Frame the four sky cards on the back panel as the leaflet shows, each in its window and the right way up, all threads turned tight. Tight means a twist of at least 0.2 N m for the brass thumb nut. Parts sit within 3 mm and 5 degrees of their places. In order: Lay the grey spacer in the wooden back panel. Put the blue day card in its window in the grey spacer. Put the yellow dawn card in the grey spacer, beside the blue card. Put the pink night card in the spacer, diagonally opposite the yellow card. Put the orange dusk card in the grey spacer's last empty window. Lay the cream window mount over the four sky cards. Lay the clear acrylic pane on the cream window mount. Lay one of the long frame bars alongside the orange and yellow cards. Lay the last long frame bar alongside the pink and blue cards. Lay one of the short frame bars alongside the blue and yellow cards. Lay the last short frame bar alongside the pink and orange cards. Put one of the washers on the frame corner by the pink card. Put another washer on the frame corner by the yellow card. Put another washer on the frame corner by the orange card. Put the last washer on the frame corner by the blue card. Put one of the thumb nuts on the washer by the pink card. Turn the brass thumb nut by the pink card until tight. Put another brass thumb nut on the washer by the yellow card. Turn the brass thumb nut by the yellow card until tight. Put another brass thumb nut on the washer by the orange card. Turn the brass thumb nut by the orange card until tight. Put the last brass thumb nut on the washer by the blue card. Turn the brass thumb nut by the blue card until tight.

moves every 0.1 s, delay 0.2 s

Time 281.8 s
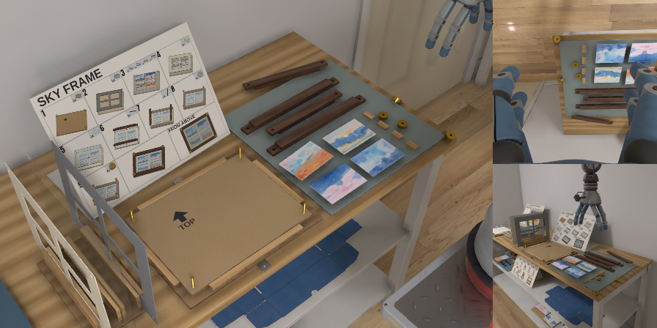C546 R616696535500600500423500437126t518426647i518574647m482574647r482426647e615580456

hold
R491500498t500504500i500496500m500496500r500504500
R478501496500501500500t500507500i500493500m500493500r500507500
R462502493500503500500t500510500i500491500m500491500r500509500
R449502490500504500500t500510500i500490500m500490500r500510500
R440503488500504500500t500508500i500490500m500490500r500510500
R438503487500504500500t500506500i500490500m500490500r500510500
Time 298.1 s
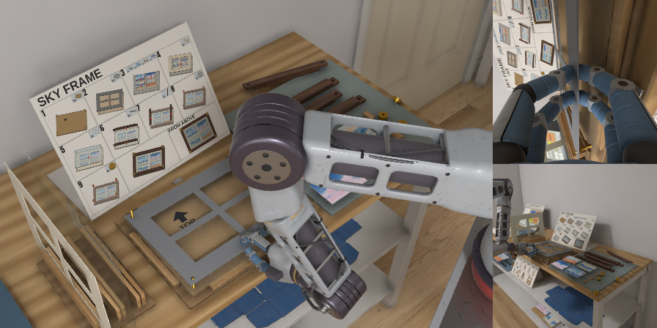C546 R505767451440536571522593472000t518495645i518506646m482506646r482495645e510657410

R501501499
hold
Rt500526483i500457464m500457464
Rt500519489i500467478m500466478r500530481
R501499499t500506497i500489495m500489495r500510496
R502498498t500499500i500500501m500501500r500500501
R502498497i500500499r500499500
R503498497i500500499m500500499
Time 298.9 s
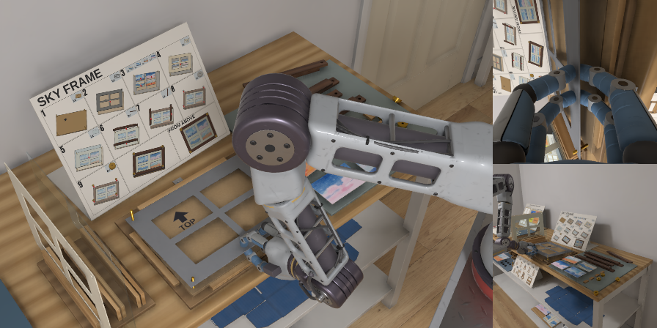C546 R505768451442545568528589465000t518495645i518507647m482507647r482495646e512650413

R504498496t500500499i500500499r500500499
R505498494t500497499i500502499m500502499r500498499
R505498493t500494500i500505499m500505499r500494499
R505498493t500493501i500505499m500506499r500494500
R506498493t500496502i500503500m500503500
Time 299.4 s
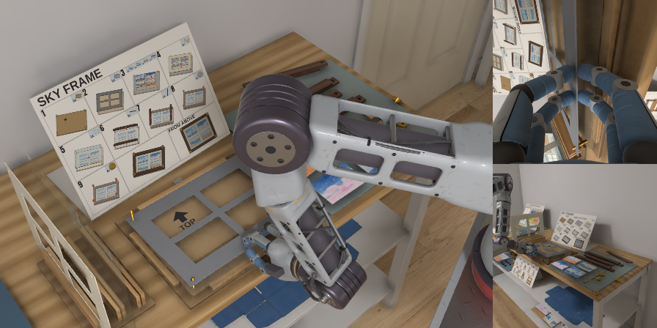C546 R507767449443546568529589465002t518492645i518510647m482510647r482492646e512649411

R507498493r500498501
R504498495
R501499498
hold
hold
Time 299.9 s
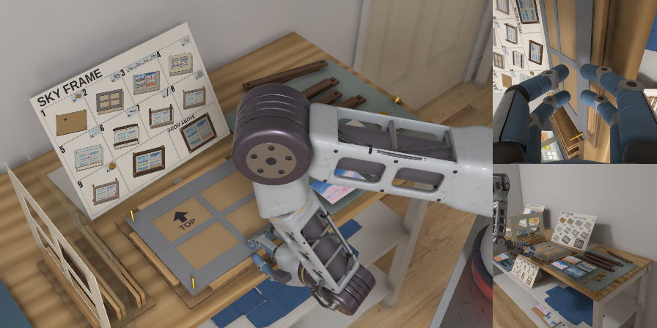C546 R510766446443546568529589465012t518486646i518514647m482514646r482486646e511650406

R501489502497501498500t500498500i500502500m500502500r500497500
R502477506493503496500t500494500i500506500m500506500r500494500
R500471514487505495500t500491500i500509500m500509500r500491500
R495472521482508494500t500489500i500511500m500511500r500489500
R493473527479509494500t500489500i500511500m500511500r500489500
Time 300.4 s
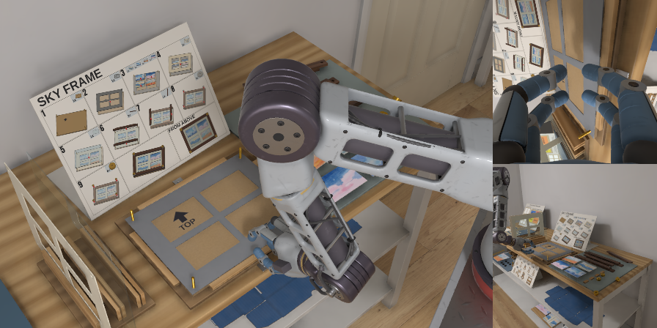C546 R510760447446552566531585458020t518482647i518518647m482518646r482482646e513641408

R493474529478510495500t500489500i500511500m500511500r500488500
R496477530479512495500t500489500i500511500m500511500r500488500
R500480528479515496500t500489500i500512500m500512500r500488500
R508485529479520497500t500492500i500509500m500509500r500491500
R514489530479524498500
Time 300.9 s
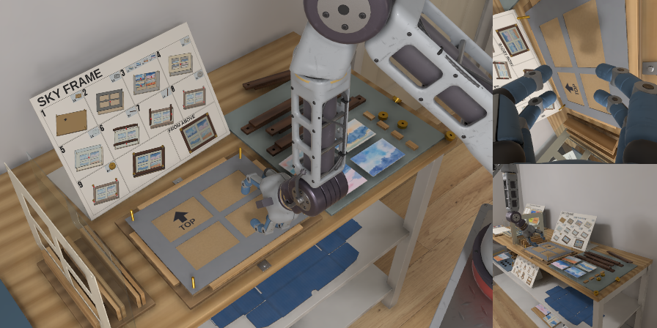C546 R508747462464579550525560424054t518464647i518534647m482534647r482465646e535606427

R517496524482525499500
R519501519487524500500
R521504516490523500500m500501500
R522504517490523500500
R519504515491521500500
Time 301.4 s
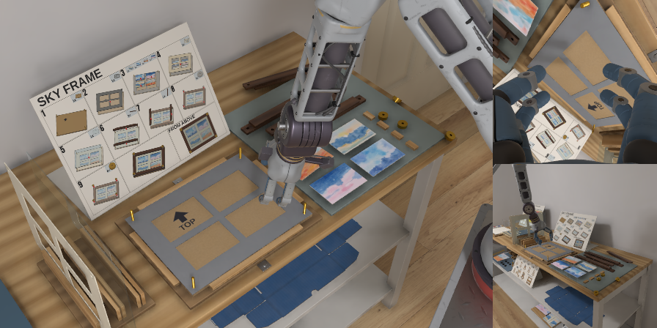C546 R516744474481592535492534406067t518458647i518541647m482541647r482458646e550596438

R516504512492517500500
R514504510493515500500
R514504511494515500500
R514504511494515500500
R514503511494515500500
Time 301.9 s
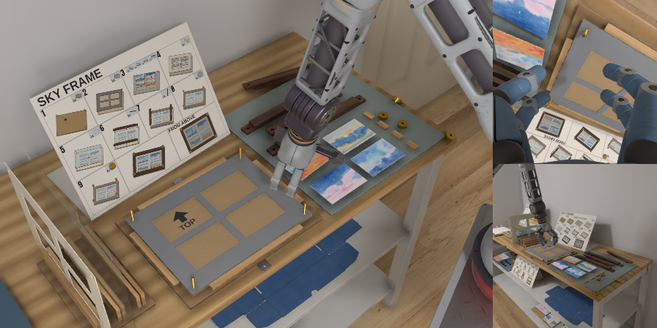C546 R526747482492597524457518412067t518458647i518541647m482542647r482458646e556597446

R515503510495515500500
R519504512494519500500
R525506518492526500500
R530508522491531501500
R534509524491535501500
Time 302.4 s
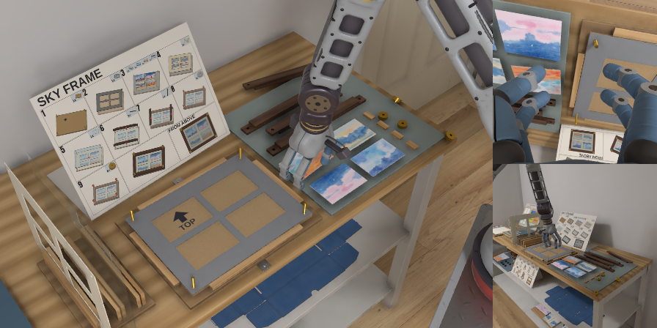C546 R536749488498599514431509428067t518458647i518541647m482542647r482458646e560598453

R541509529492543501500
R549512534494551502500
R553513536497554501500
R553512535499554500500
R551512534500553500500
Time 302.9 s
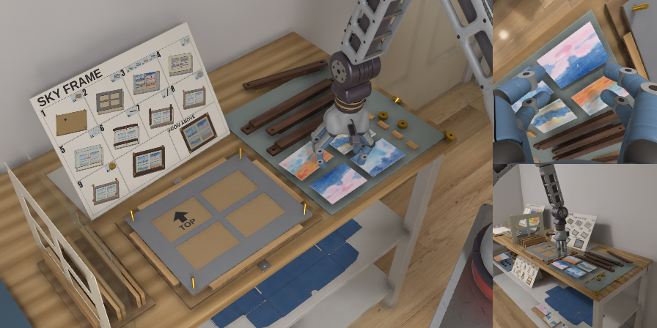C546 R558754503499600500400499499067t518458647i518541647m482542647r482458646e574603469

R547511531501549500500
R535509524501537499500
R523505515501524499500
R511503507500511499500
R503500503500503500500
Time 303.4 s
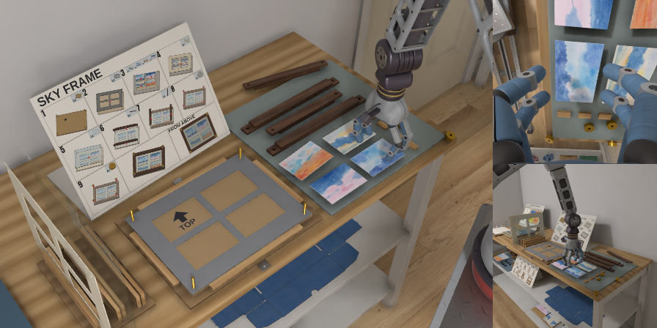C546 R581760518500600500432500574067t518458647i518541647m482542647r482458646e591610482

hold
hold
R499510501
R497520502
R497522502
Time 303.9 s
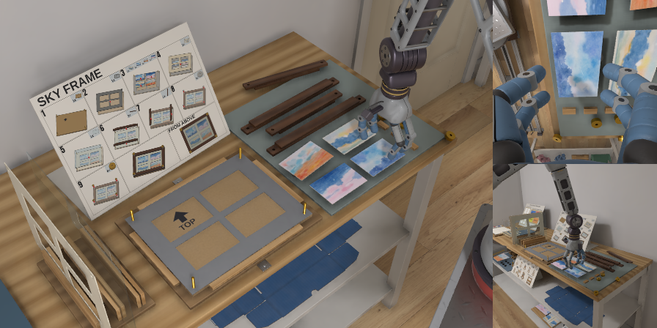C546 R583760519500600500437500578067t518458647i518541647m482542647r482458646e593611483

R498517502
R499515501
R500512500
R500506500
R500502500
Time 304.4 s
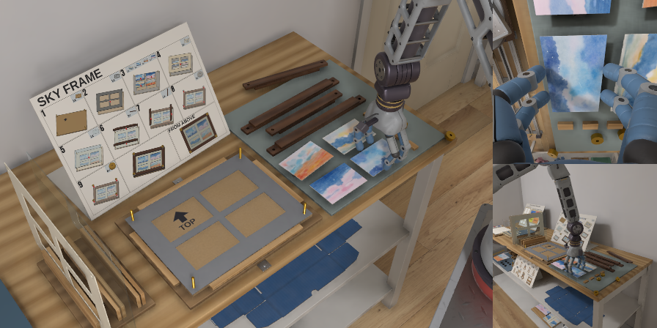C546 R581771520500600500437500577067t518458647i518541647m482542647r482458646e591619488

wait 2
Ri500496500m500496500
Ri500495500m500495500
Ri500499500m500495500
R500500500t500504500i500497500m500497500r500505500
Rt500507499i500491499m500492499r500510499
Rt500508499i500490499m500491499r500511499
Rt500508499i500489498m500489498r500512499
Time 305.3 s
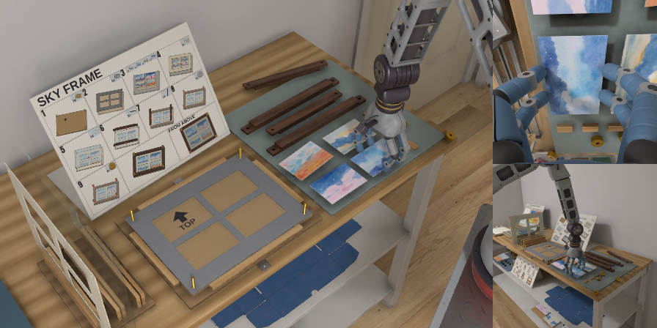C546 R581771520500600500437500577064t518459647i518539647m482539647r482459646e591620488

Rt500506500i500490499m500490499
hold
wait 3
R493495497
R483489493
R467486486
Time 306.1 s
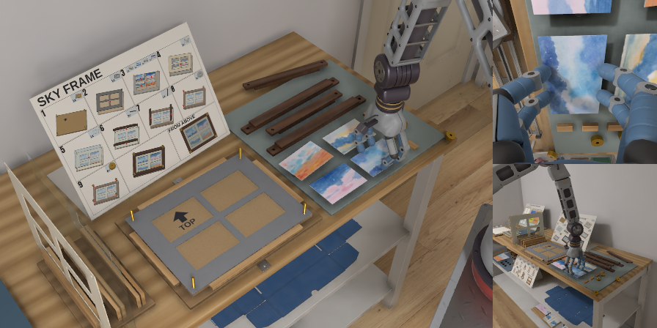C546 R581771520500600500437500577055t518464646i518536647m482536647r482462646e591620488

R454488481
R446490477
R444490477
R444490477
R445491477
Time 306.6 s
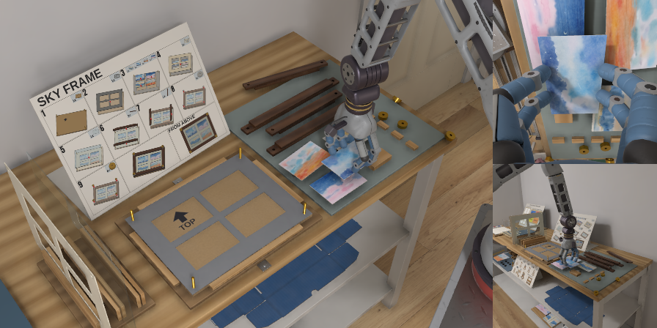C546 R560765511500600500437500577055t518464647i518536647m482536647r482461647e578615480

R445491477
R444491477
R444493477
R445496477
R445501477
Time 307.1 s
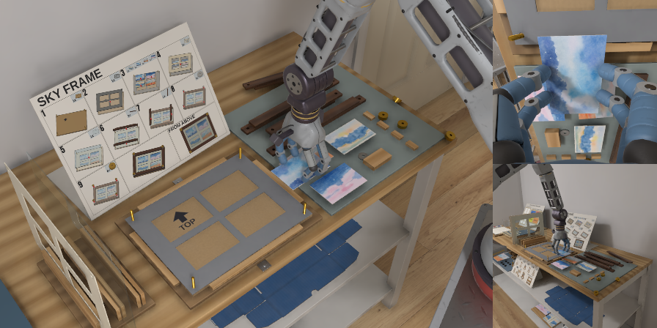C546 R529760499500600500437500577055t518464647i518536647m482536647r482461647e559612467

R445505477
R445509477
R445511477
R445512477
R445512477
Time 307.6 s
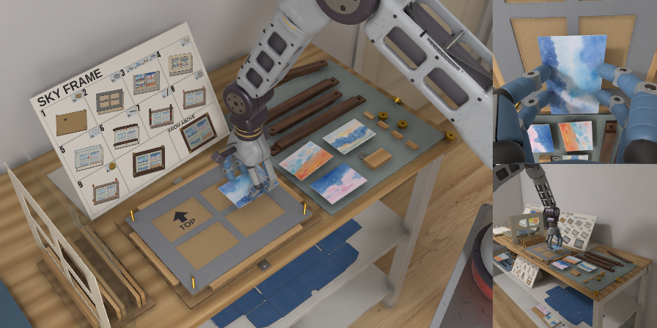C546 R500762486500600500437500577055t518464647i518536647m482536647r482461647e543618456

R447512478
R451512479
R462509484
R474506489
R487503495
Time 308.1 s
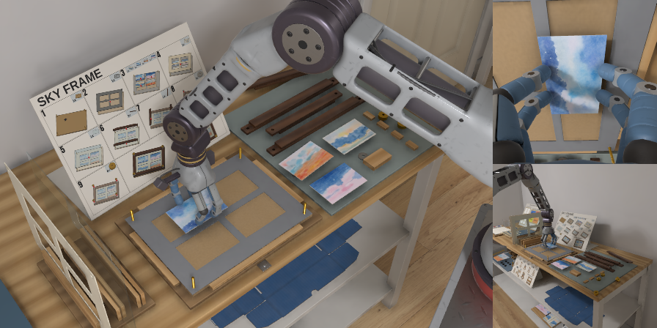C546 R474767475500600500437500577055t518464647i518536647m482536647r482461647e528633446

hold
hold
hold
R497503500
R496506500
R497505500
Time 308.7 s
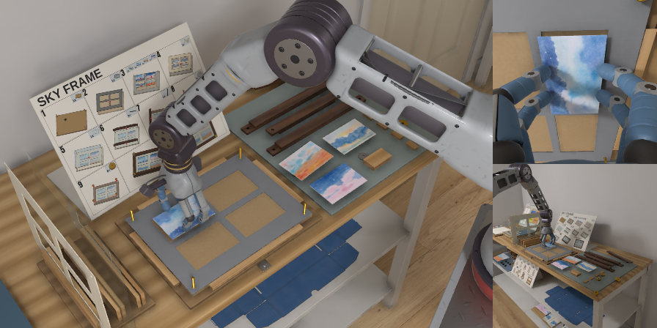C546 R467769472500600500437500577055t518464647i518536647m482536647r482461647e525637444

hold
hold
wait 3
R501500499500501500500
hold
R500500500
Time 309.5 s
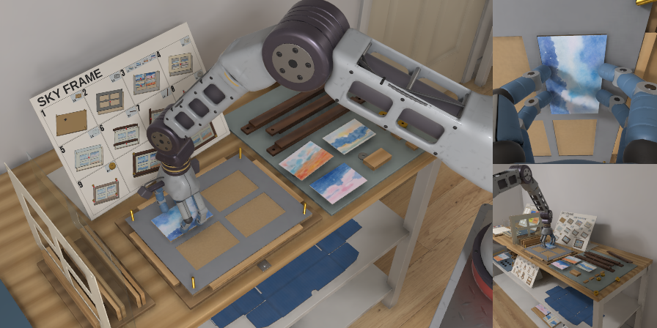C546 R466771472500600500437500577055t518464647i518536647m482536647r482461647e524639444

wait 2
Rt500505499
Rt500502499i500494499m500494499r500508499
Rt500498500i500501500m500501500r500502500
Rt500494500i500506500m500506500r500497500
Ri500507500m500507500r500496500
hold
Ri500502500m500502500r500498500
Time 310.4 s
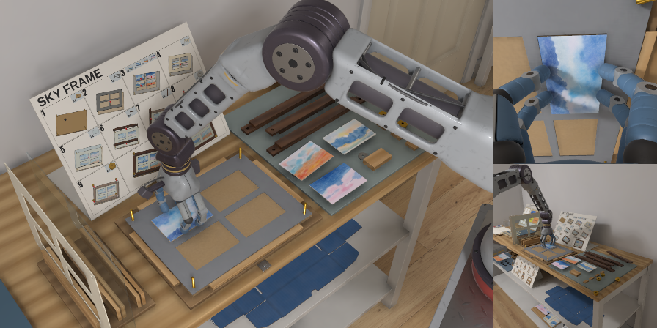C546 R466771472500600500437500578059t518462646i518537647m482537647r482462647e524639444

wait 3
R500499500
R500491500
R500483500
R500481500
R500484500
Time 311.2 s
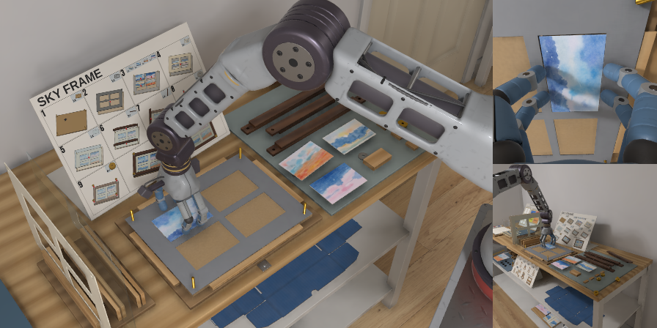C546 R466769472500600500437500578067t518458646i518542647m482542647r482458647e525638443

R500491500
hold
R500500500
hold
R502500501
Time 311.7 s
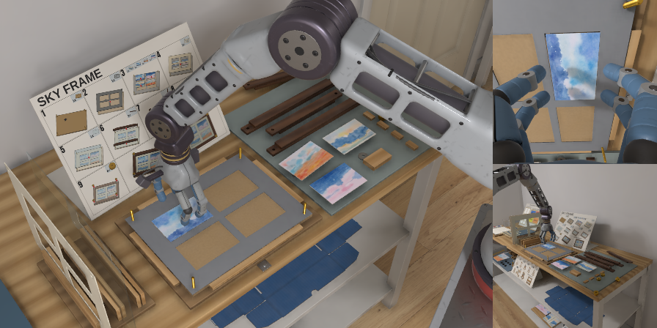C546 R466763472500600500437500578067t518458646i518542647m482542647r482458647e526633443

R511500507
R524499515
R538499525
R547499531
R552499534
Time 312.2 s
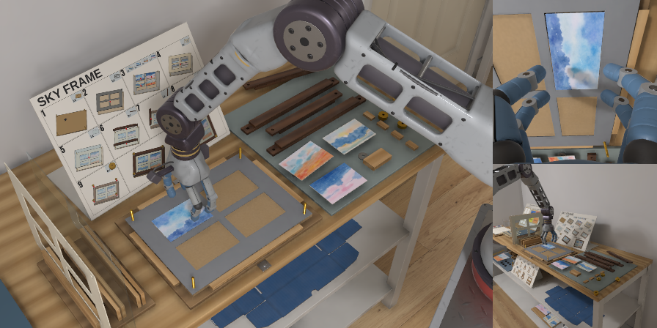C546 R471763475500600500437500578067t518458646i518542647m482542647r482458647e528631445

R553498534
R553499534
R553498534
R553499534
R553498534
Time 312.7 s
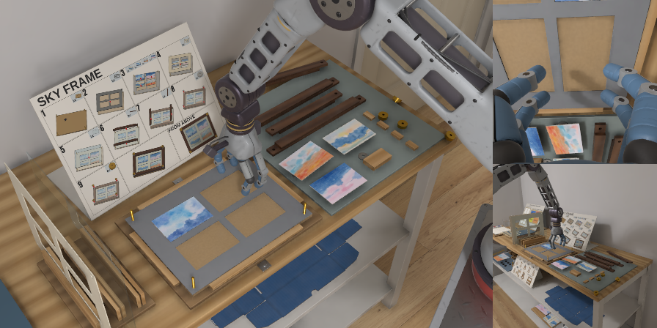C546 R501762495499600500437500578067t518458646i518542647m482542647r482458647e542623458

R553499534
R553499534
R553499534
R552498534501499499500
R552498534
